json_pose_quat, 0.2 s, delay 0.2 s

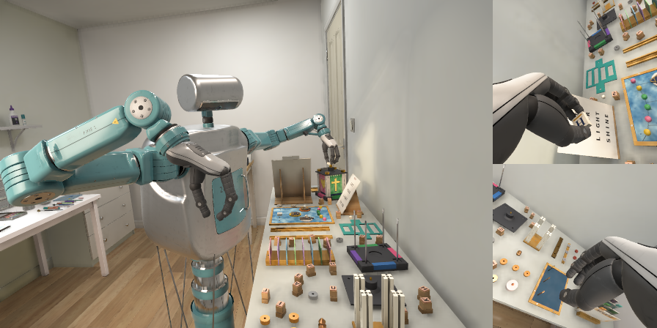R 360 -402 333, 0 0 -100, 99 17 0, 19, tips 15 30 124, 22 65 126, 4 64 125. L 342 622 244, -1 1 -100, -78 62 1, 21, tips 15 -29 125, 22 -64 126, 4 -64 125. Base. Camera 679 -825 507, -49 86 -17, 87 48 -8
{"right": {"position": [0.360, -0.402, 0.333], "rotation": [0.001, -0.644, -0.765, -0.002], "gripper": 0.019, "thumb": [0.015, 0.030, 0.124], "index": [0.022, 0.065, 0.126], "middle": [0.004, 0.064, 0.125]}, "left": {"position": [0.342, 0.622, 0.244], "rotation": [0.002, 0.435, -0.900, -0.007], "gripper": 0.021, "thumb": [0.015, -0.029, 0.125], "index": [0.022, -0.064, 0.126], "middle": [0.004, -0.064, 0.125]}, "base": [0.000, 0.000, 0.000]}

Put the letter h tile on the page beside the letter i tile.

{"right": {"position": [0.360, -0.400, 0.334], "rotation": [0.000, -0.644, -0.765, -0.001], "gripper": 0.020}, "left": {"position": [0.342, 0.624, 0.243], "rotation": [0.002, 0.435, -0.900, -0.006], "gripper": 0.006, "thumb": [0.015, -0.034, 0.124], "index": [0.021, -0.061, 0.125], "middle": [0.004, -0.063, 0.125]}, "base": [0.003, -0.013, 0.000]}
